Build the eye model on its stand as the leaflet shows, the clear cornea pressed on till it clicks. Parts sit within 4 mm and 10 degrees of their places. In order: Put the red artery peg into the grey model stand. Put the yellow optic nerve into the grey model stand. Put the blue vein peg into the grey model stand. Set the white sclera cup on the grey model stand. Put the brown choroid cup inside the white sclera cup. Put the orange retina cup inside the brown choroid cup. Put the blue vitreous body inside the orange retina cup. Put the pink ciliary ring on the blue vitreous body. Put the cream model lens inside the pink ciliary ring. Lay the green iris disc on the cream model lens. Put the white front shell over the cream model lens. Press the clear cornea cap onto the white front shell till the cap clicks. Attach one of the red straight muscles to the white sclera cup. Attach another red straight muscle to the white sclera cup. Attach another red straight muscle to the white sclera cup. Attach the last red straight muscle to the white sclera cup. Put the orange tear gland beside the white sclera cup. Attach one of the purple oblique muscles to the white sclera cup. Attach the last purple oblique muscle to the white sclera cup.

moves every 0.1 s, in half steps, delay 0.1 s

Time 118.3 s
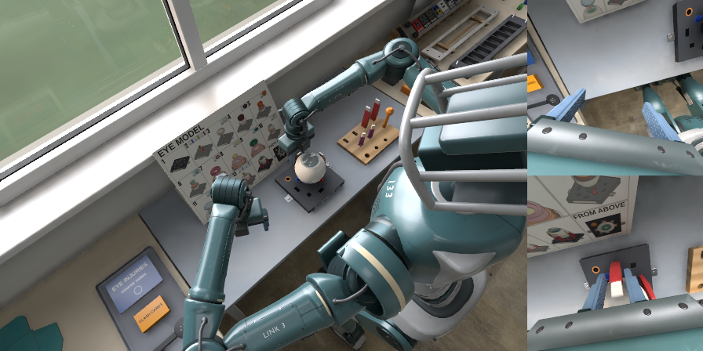C559 R503721403501600501576498566032e572647427 L467694327500600500598500519100e458652254

R500478500
R500454500
R502430502500502500500e510458497
R515422511500510500508
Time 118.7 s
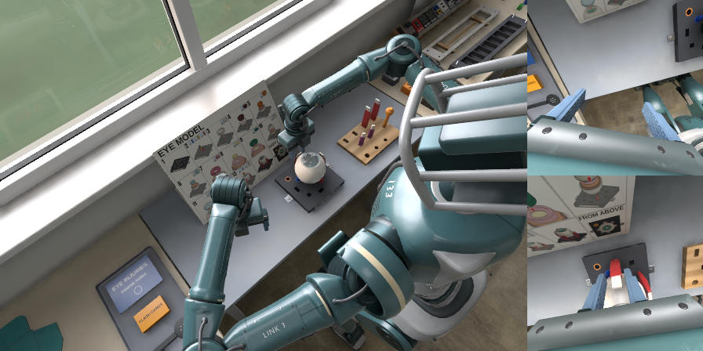C559 R503715403501600501576498565032e572645426 L467694327500600500598500519100e458652254

R535430527500524500500
R563452544498542500500
R584474560498558500500
R599494569500568500500
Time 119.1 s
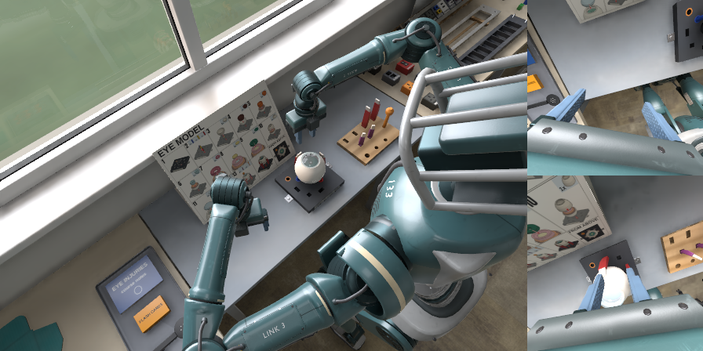C559 R513702410501600500588499547040e582636429 L467694327500600500598500519100e458652254

R599508569500572498500
R597514567500576498500
R595516565500576498500e598498512
R595516567500578500500
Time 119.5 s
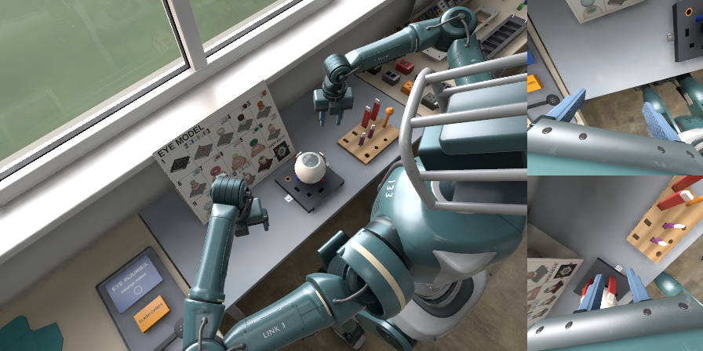C559 R534703424501600500600499495040e604635436 L467694327500600500598500519100e458652254

R597516569500578500500
R597516569500572498500
R595514567500564498500
R584514558500552498500
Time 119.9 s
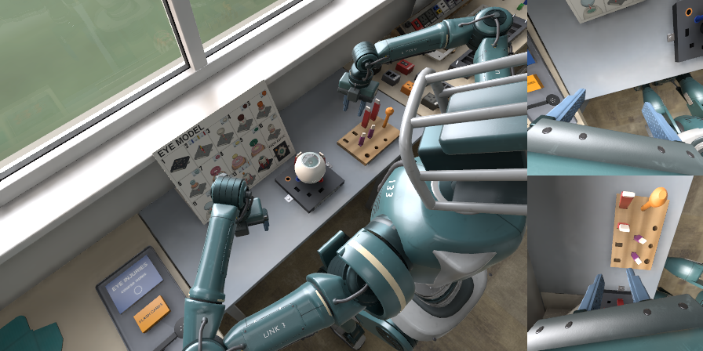C559 R554706439500600499583500444040e626637437 L467694327500600500598500519100e458652254

R571512551502540500500
R552508537502526498500e545508487
R537504526
R519502514500504500500
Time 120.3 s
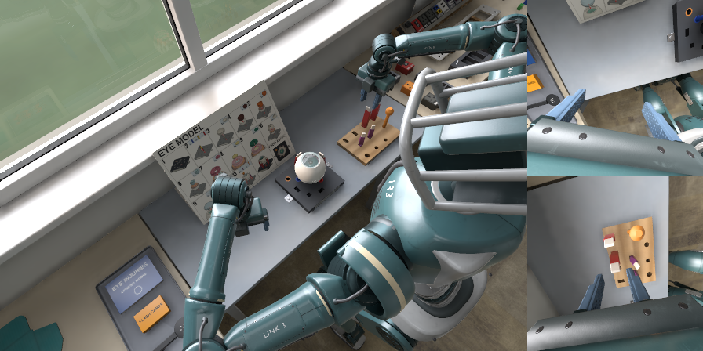C559 R568709448500600500566500425040e640642434 L467694327500600500598500519100e458652254

R509502507
hold
hold
hold
R500516498
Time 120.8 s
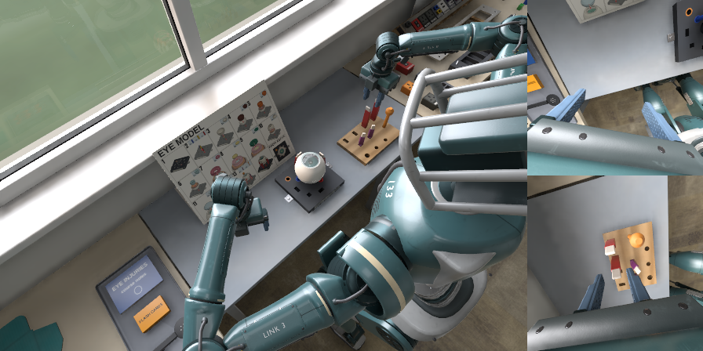C559 R570709450500600500565500424040e643642433 L467694327500600500598500519100e458652254

R498532498500500498500
R500546498
R500550500
R500542500
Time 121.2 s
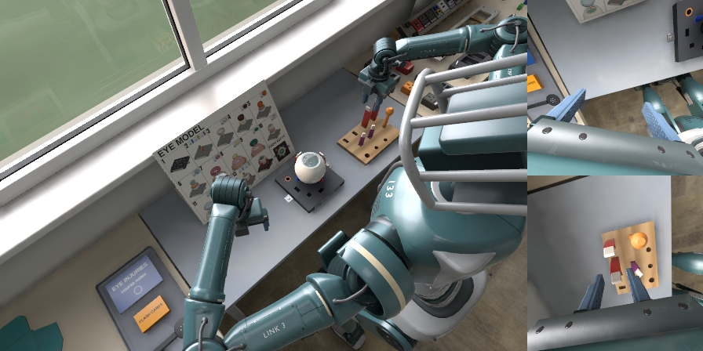C559 R570715449501600500565499424040e641644434 L467694327500600500598500519100e458652254

R500530500
hold
hold
R500500500
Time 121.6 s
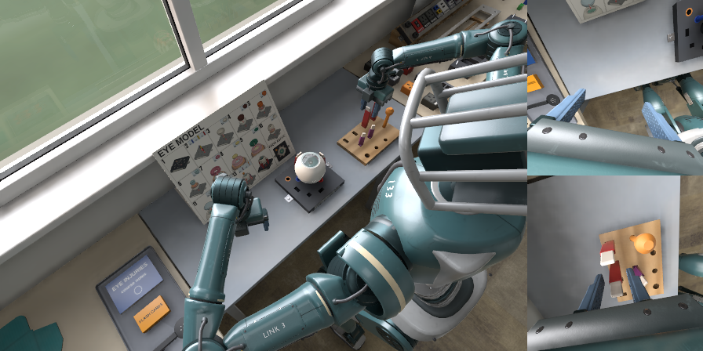C559 R570721449501600500565499424040e640646435 L467694327500600500598500519100e458652254

R500500500500502500470
hold
hold
hold
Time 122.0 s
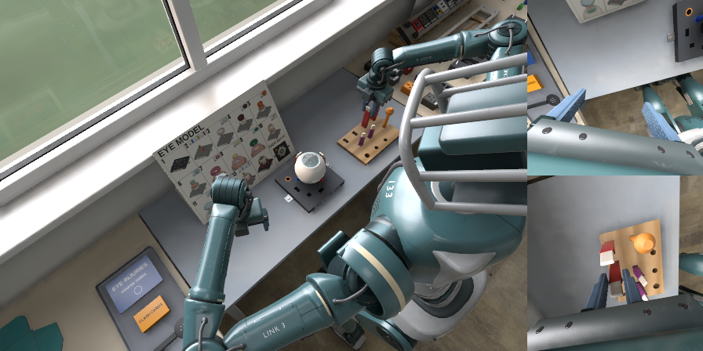C559 R570721449501600500564499424022e641646435 L467694327500600500598500519100e458652254

hold
hold
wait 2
R500486500
R500472500500498500500
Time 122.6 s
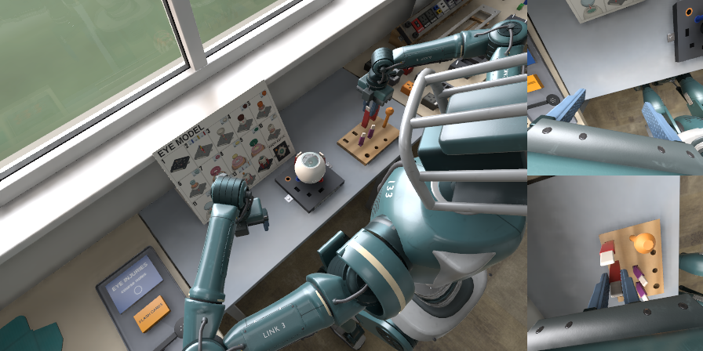C559 R570721449501600500564499423021e641646435 L467694327500600500598500519100e458652254

R498458500500496500500
R498446496500490500500e505476493
R493422487500474500500
R487402471500456500500
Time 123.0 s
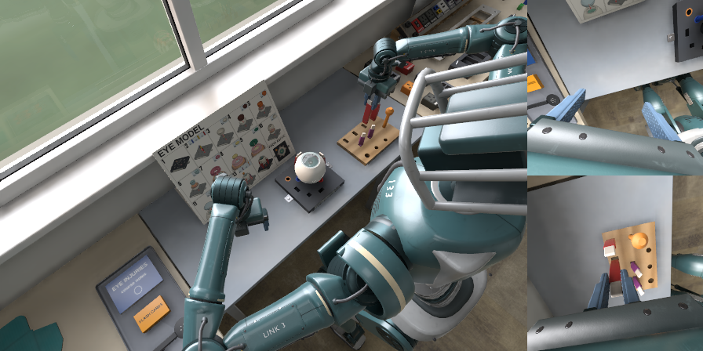C559 R570711449501600500569499427021e642643434 L467694327500600500598500519100e458652254

R475404446500438500500
R464420421500428500500
R458448406500424500500
R456472400500422500500e452466503
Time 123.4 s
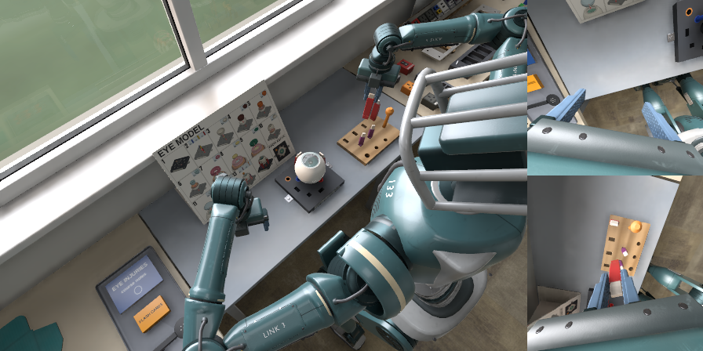C559 R563693436501600501594500465021e639636433 L467694327500600500598500519100e458652254

R456490400498420500500
R456502404498422500500
R458512406498422502500
R461516409498422502500
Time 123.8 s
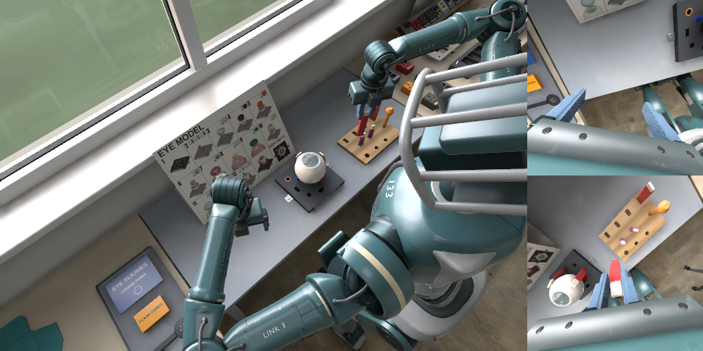C559 R554691415501600501597499523021e628631434 L467694327500600500598500519100e458652254

R461518411498422500500
R461518411498422500500e417490498
R459518414498422502500
R455518416498422502500
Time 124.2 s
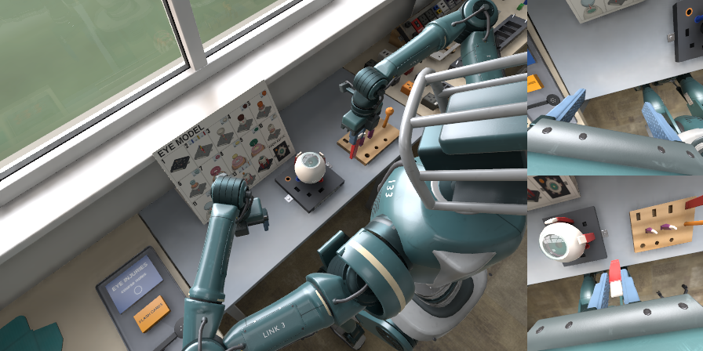C559 R546695396501600500569499572021e612629434 L467694327500600500598500519100e458652254

R448520419498422500500
R438520424498422500500
R425524433498420502500
R412524444500420502500
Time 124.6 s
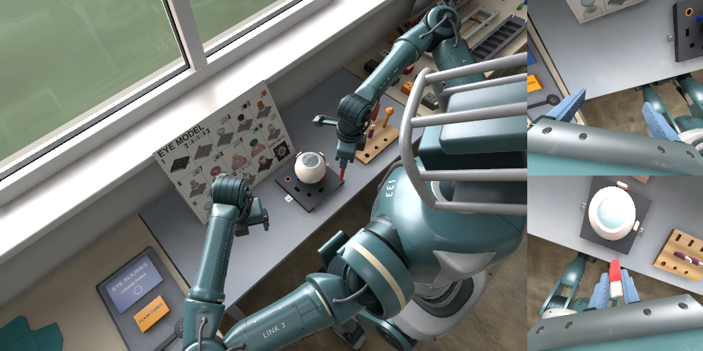C559 R534699379501600500519500598021e590630431 L467694327500600500598500519100e458652254

R398526466500422502500e405532459
R386526487498424502500e417534458
R389530511498430502500
R400536526500440502500
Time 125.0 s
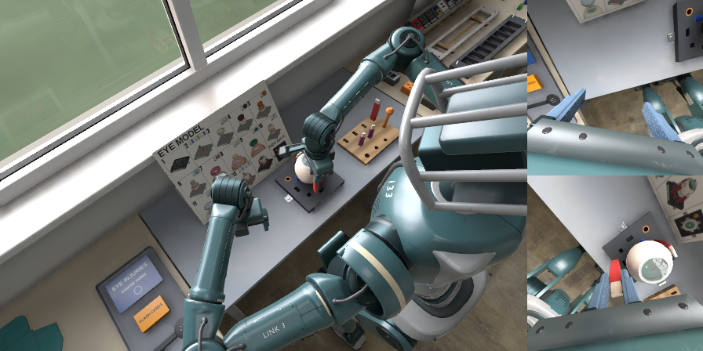C559 R512705373501600500463501593021e570637423 L467694327500600500598500519100e458652254

R435542537500454502500
R470544539500468502500
R496536537500482502500
R509524525500492502500
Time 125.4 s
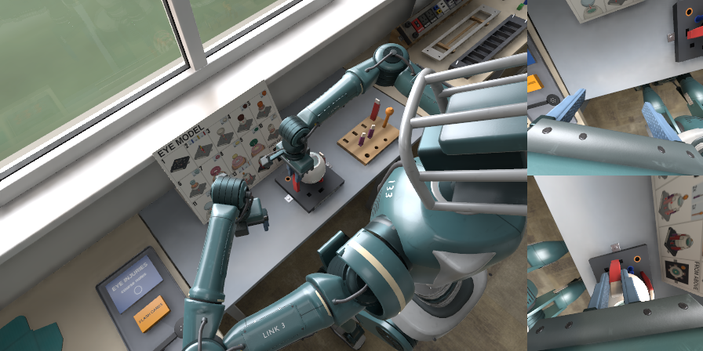C559 R501713380501600500436501577021e563646419 L467694327500600500598500519100e458652254

R509512511
hold
R500500502
hold
hold
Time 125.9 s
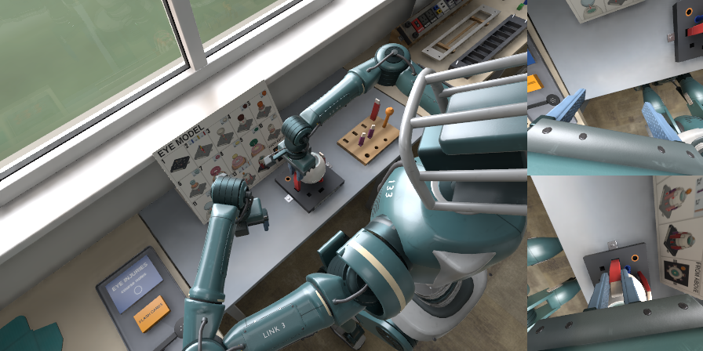C559 R502716382500600500435500576021e565647421 L467694327500600500598500519100e458652254

hold
R500502500502498500500
R500506498504498502500
R502508496504498504500
R502510498
R500510500
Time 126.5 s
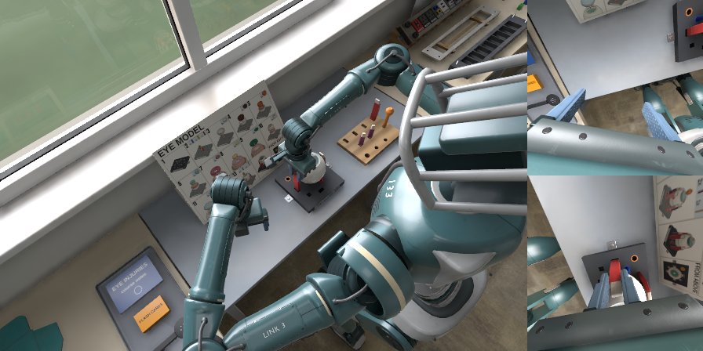C559 R502717382499600502434498575021e565647421 L467694327500600500598500519100e458652254

R500512500
R500512500
R500512500
R500512500
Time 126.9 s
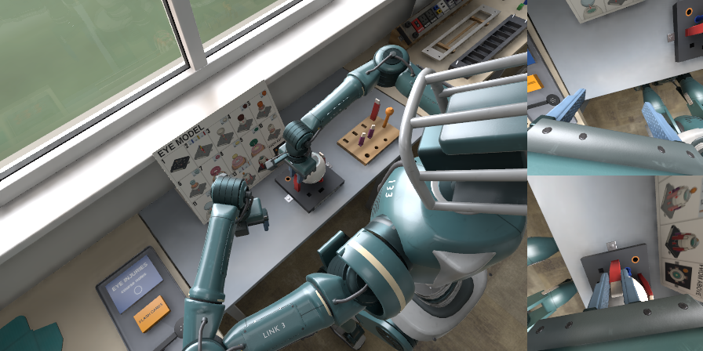C559 R502719382499600502434498575021e564648421 L467694327500600500598500519100e458652254

R500512500
R500508500
hold
hold
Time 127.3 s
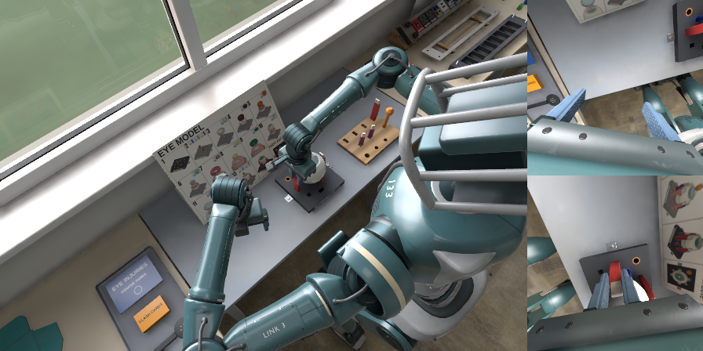C559 R502721382499600502434498575021e564650421 L467694327500600500598500519100e458652254

R500502500500500500511
hold
hold
hold
R500492500
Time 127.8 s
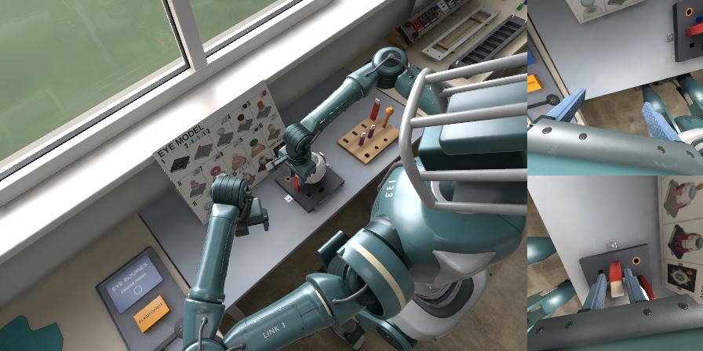C559 R502721382499600502434498575032e564650421 L467694327500600500598500519100e458652254

R500478500
R500454502500502500500
R502430504500504500500
R514418515500516500508
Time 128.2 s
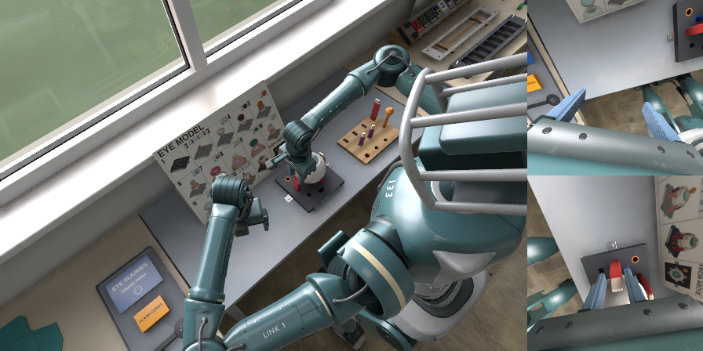C559 R502717382499600502434498575032e565647421 L467694327500600500598500519100e458652254

R531424531500534500500
R551444551500554498500
R567464566498568498500
R571480571500574498500
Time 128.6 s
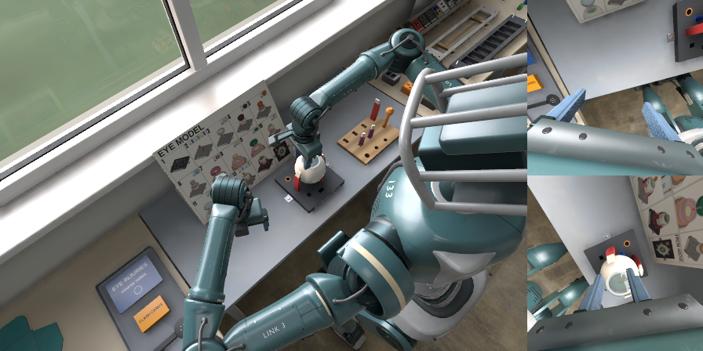C559 R508701388499600502454498589040e573639426 L467694327500600500598500519100e458652254

R569492568500576498500e584480534
R565498564500576498500
R562500560500576498500
R562502560500578498500
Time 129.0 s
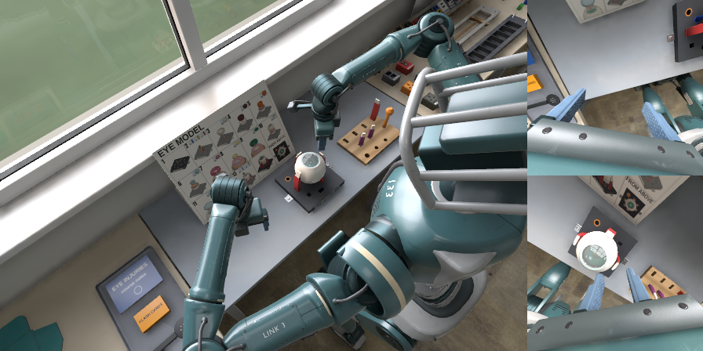C559 R523699402500600502507498600040e591635433 L467694327500600500598500519100e458652254

R558502557500576500500
R556500557500576500500
R556500557500578498500e569496505
R558500555500578498500e568496501
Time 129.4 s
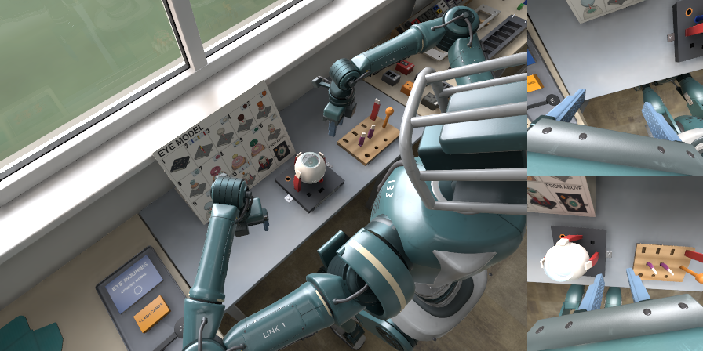C559 R535699415500600501559499581040e607635436 L467694327500600500598500519100e458652253

R556500555500576500500e568500499
R558500557500576500500
R556500557500576498500
R558500559500576498500
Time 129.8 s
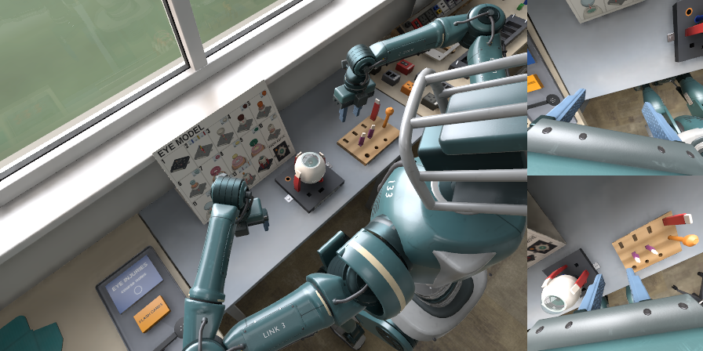C559 R548699426501600500593500537040e622635436 L467694327500600500598500519100e458652254

R560500560500576500500
R562502562502576500500
R565502566502576498500e559512486
R567506568500574498500e557512484
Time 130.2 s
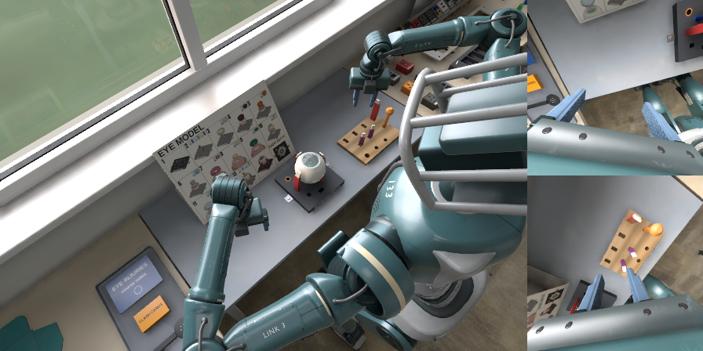C559 R561699439500600500598500481040e636639435 L467694327500600500598500519100e458652254

R569512569500572500500
R562524562502560500500
R551536549502548500500
R533540531500532498500
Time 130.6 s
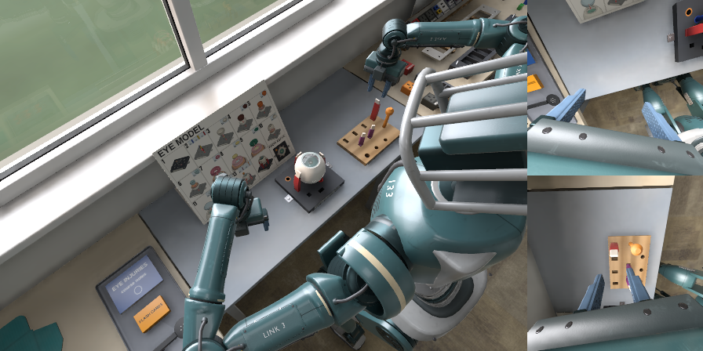C559 R575701453500600500576500436040e647643431 L467694327500600500598500519100e458652254

R516534517500516500500
R505524506500506500500
hold
hold
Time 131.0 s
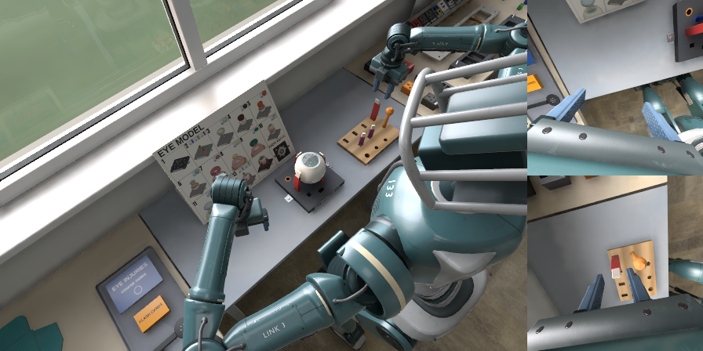C559 R579709458500600499565500424040e650646431 L467694327500600500598500519100e458652254

hold
hold
R500514500502500500500
R500532500502502500500
R502548500
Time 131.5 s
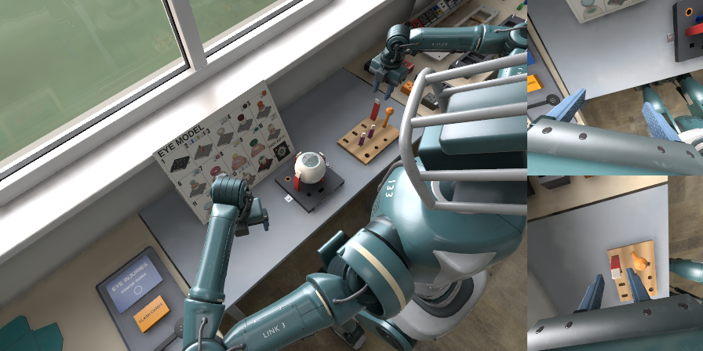C559 R579710457500600500565500424040e649646431 L467694327500600500598500519100e458652254

R500550500
R500542500
R500528500
R500514500
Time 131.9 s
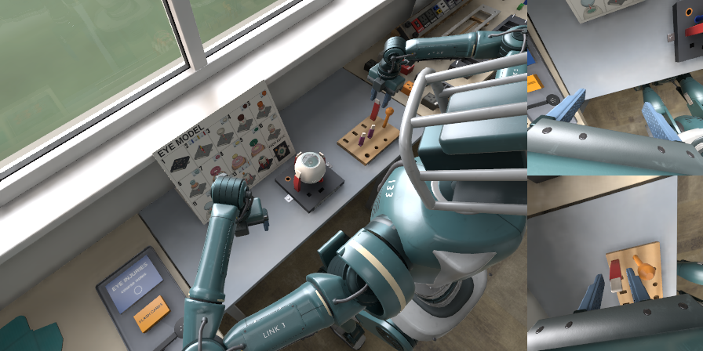C559 R579720457500600500565500424040e649649432 L467694327500600500598500519100e458652254

hold
hold
R500500500500500500470
hold
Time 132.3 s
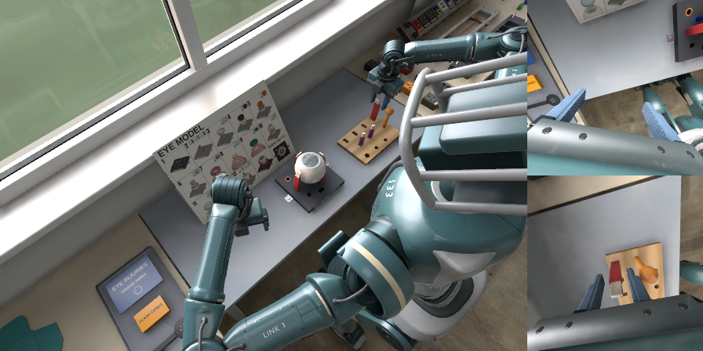C559 R579721457500600500565500424040e648649432 L467694327500600500598500519100e458652254

hold
hold
hold
hold
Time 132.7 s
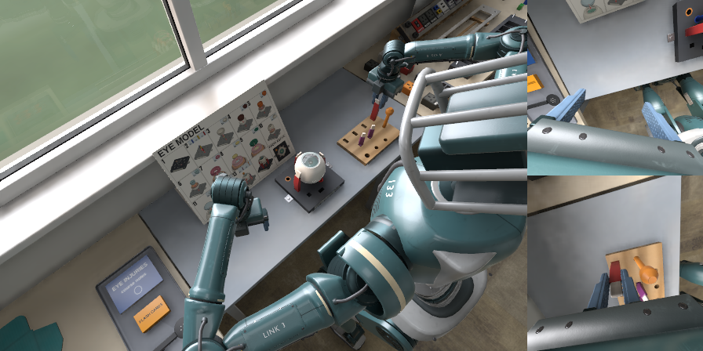C559 R579721457500600500565500424021e648649432 L467694327500600500598500519100e458652254

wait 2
R500486500
R500470500e500488498
R500454500500494500500e504484496
R498446498500484500500e502482496
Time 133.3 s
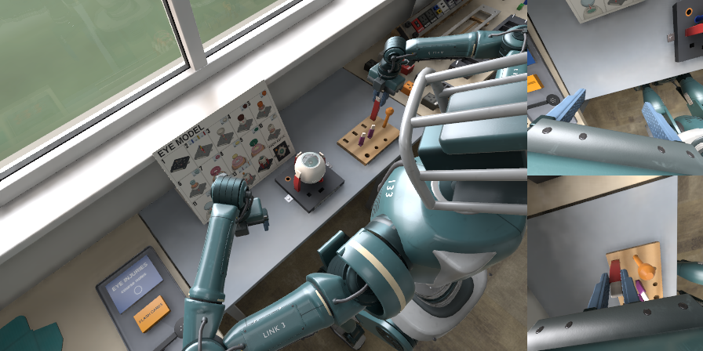C559 R579717457500600500565500424021e649648432 L467694327500600500598500519100e458652254

R493434493500460500500
R486424483500438500500
R481428470500424500500
R474440460500420500500
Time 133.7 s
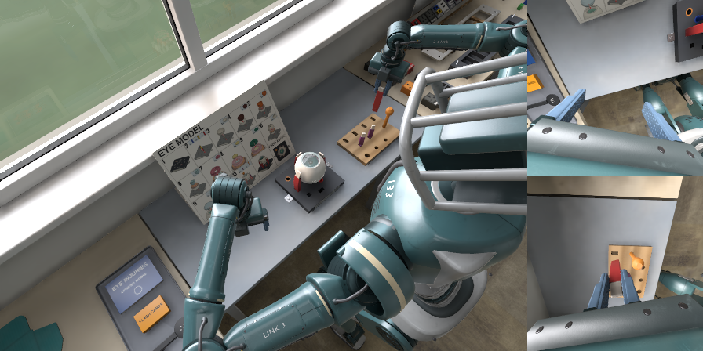C559 R578703455500600500586500449021e649644431 L467694327500600500598500519100e458652254

R469456453500418500500
R467470451500418500500e478478504
R467482449498418500500
R467488449498418500500
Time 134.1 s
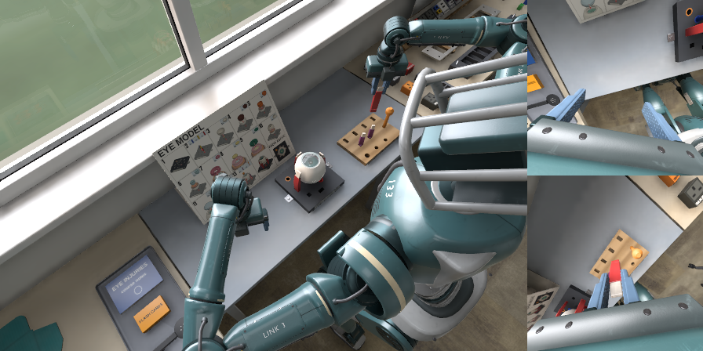C559 R571694445500600501600500507021e646641431 L467694327500600500598500519100e458652254

R469496449500418500500
R469500451500418500500
R469504451498418500500
R469506453498418500500e469488507
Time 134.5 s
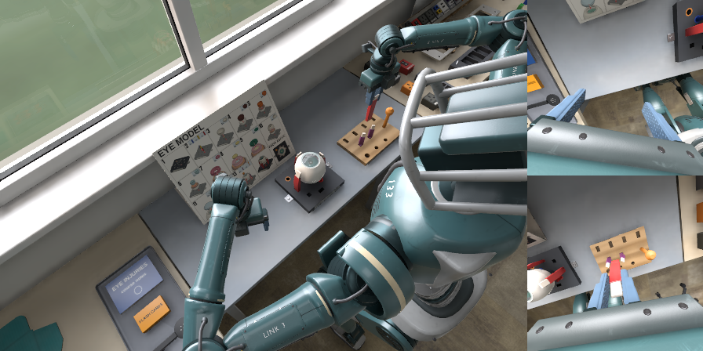C559 R564694434501600500578499562021e640639433 L467694327500600500598500519100e458652254

R469508453500418502500
R471508455500420502500
R471510455498418502500
R471514455498418500500
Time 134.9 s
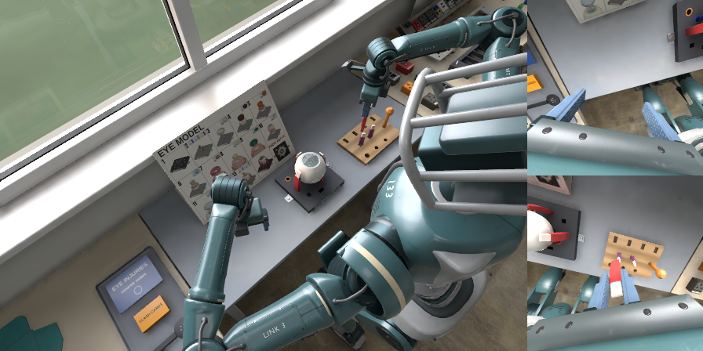C559 R558695425500600500530500595021e633637435 L467694327500600500598500519100e458652254

R471514455500416500500e459498508
R472514457500418500500e458496506
R472514457500418500500e456500506
R472516457498418500500e452504505
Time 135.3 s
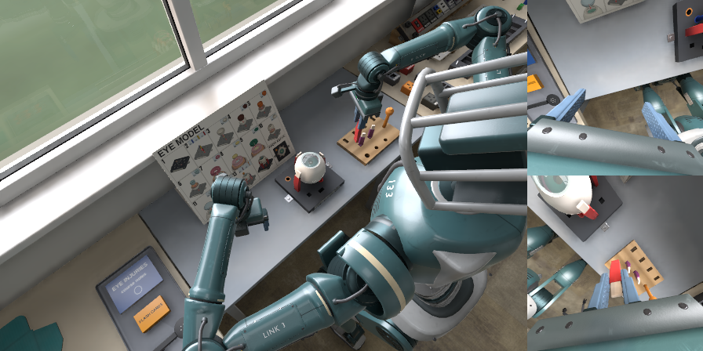C559 R552698415501600500470500595021e624637437 L467694327500600500598500519100e458652254

R471516455498418502500e452504503
R471516453498418502500
R471514453500420502500
R469516453500418500500
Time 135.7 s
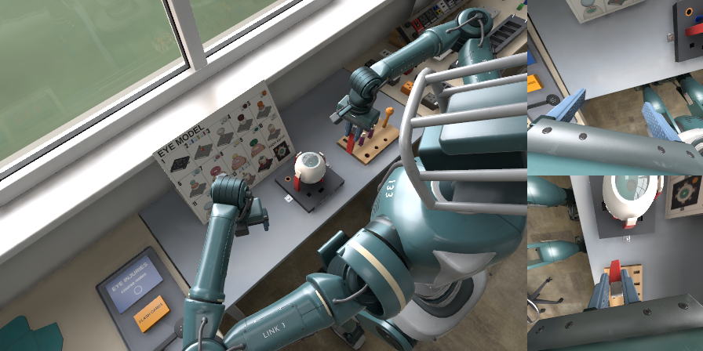C559 R545702405501600500421501562021e614638438 L467694327500600500598500519100e458652254

R467518451500418500500
R465518449498418502500e441506494
R466518445498418502500
R464518445500418502500
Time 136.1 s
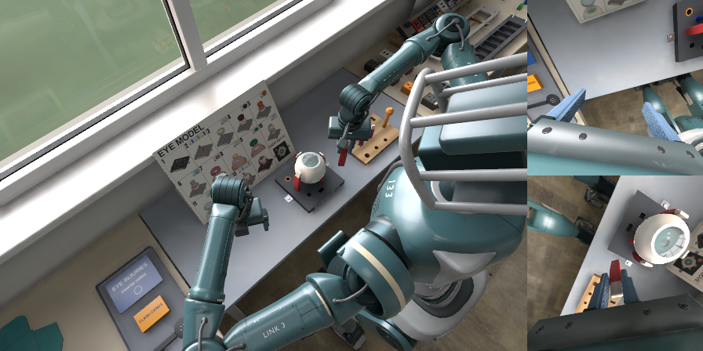C559 R538706395500600500400500507021e602640437 L467694327500600500598500519100e458652254

R460522442500420500500
R458524444500426500500
R457526454498436500500
R458528466498448502500
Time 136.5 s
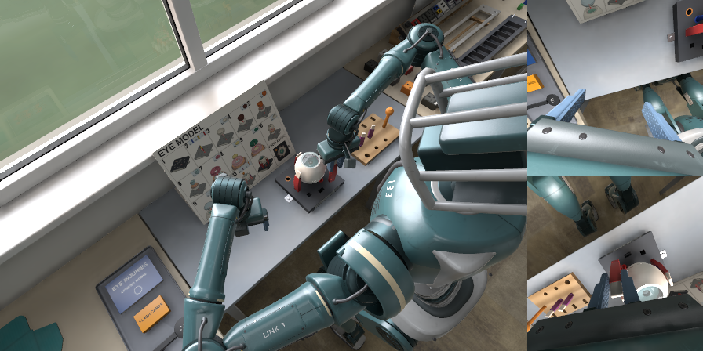C559 R530710383501600500412501452021e587643434 L467694327500600500598500519100e458652254

R466526485500468502500
R478522500500484500500
R488512505500494500500
hold
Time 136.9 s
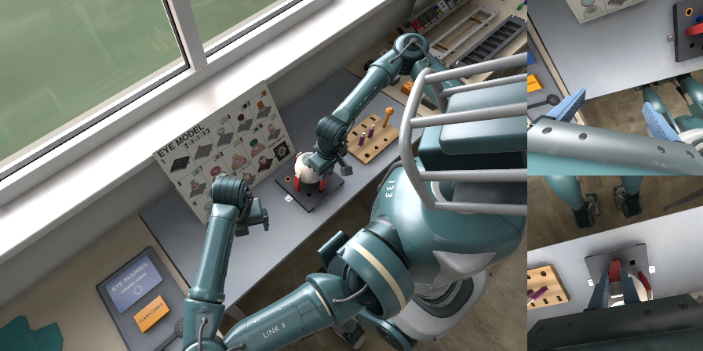C559 R524716380501600500424501435021e578647431 L467694327500600500598500519100e458652254

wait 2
R500500500
R500504498
R500508498
R500510498
